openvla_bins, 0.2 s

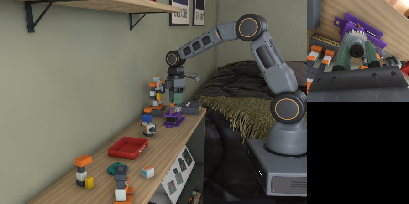R 100 -9 1279, 1 97 25, 31 23 -92, 34. Camera 414, -2 -97 -25

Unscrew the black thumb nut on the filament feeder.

128 128 128 128 128 128 0
